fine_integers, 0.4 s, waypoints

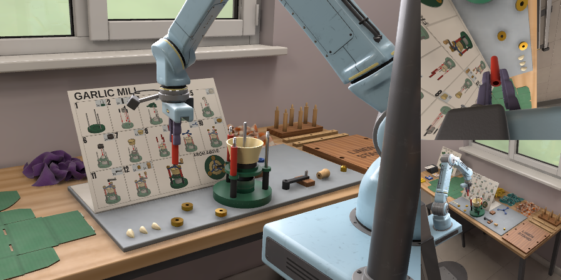R 521 215 944, 0 0 -100, -99 17 0, 15. Base. Camera -412 693 1252, 81 -50 -29, -52 -85 1
52085,21462,94350,-20292,23969,70,1496,0,0,0

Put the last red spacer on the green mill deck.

48807,9556,101776,-18161,25625,46,1015,-3,13,0
